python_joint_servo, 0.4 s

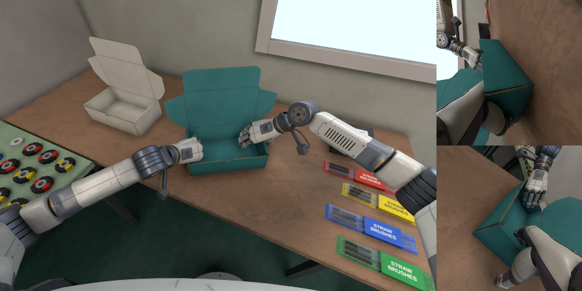R joints 56 39 -65 88 87 -58 -70, 585 -117 21, 36 2 -93, -16 99 -4, 84, tips 15 -3 125, 21 97 125, 4 96 125, -12 97 122, -28 97 106. L joints 31 46 -55 118 20 -46 -27, 539 122 28, 74 18 -65, -20 98 3, 5, tips 6 -28 123, 21 -48 125, 4 -48 123, -12 -48 122, -27 -49 109. Torso joints 607. Base. Head 3 50. Camera 119 2 564, 64 3 -77, 5 -100 0
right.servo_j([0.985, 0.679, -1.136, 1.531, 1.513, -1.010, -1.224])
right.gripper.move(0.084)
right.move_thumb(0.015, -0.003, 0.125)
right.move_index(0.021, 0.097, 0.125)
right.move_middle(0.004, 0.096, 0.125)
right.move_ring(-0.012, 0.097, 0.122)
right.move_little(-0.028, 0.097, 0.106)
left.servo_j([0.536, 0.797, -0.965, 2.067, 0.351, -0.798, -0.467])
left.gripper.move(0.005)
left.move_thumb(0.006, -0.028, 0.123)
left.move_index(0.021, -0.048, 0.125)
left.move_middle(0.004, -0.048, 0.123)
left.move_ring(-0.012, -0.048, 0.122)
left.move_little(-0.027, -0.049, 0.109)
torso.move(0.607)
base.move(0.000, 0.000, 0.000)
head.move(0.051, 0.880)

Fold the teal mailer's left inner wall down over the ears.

right.servo_j([0.991, 0.661, -1.151, 1.506, 1.499, -1.023, -1.229])
right.gripper.move(0.085)
right.move_index(0.026, 0.098, 0.125)
right.move_little(-0.028, 0.097, 0.107)
left.servo_j([0.508, 0.792, -0.976, 2.007, 0.322, -0.739, -0.475])
left.gripper.move(0.000)
left.move_thumb(0.016, -0.045, 0.119)
left.move_index(0.020, -0.039, 0.121)
left.move_middle(0.004, -0.046, 0.123)
left.move_ring(-0.012, -0.044, 0.120)
torso.move(0.605)
head.move(0.054, 0.879)
